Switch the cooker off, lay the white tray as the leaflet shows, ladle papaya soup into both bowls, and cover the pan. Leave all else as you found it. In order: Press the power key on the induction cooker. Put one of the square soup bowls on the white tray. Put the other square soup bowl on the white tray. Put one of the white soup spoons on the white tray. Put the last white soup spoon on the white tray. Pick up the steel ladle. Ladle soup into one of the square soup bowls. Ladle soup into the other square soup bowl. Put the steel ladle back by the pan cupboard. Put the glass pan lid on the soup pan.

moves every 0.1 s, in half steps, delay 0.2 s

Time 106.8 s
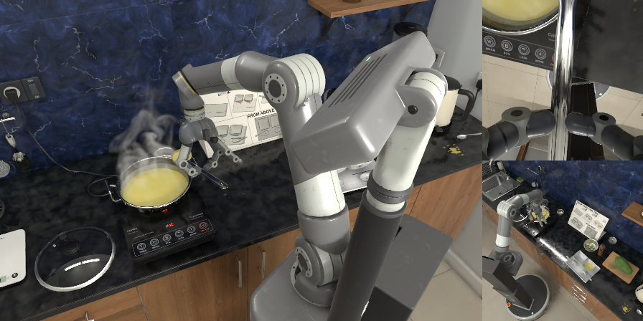C540 R467700476508596472582509556008t500481658i530618663m500513660r470616664e521596427

R594502537500486500500
R596504539502486498500
R598506537502488498500
R598508537500488500500
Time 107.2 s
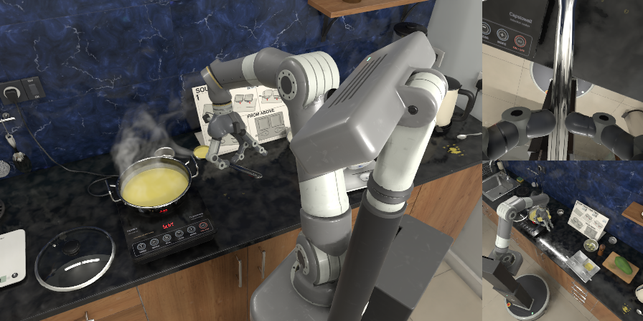C540 R488700485511596473575509565008t500481658i530618663m500513660r470616664e528594427

R598510537500488500500
R596514537502490500500
R596514537502490500500
R596512537502490498500e530506518
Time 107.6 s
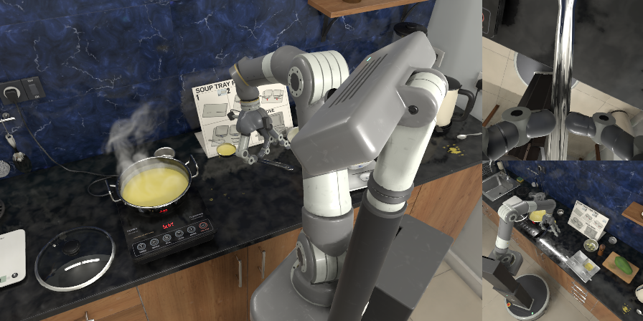C540 R510703493514596474569509572008t500481658i530618663m500513660r470616664e533594428

R596514539502490498500
R598514539500490500500
R596512537500490500500
R594512537502490500500
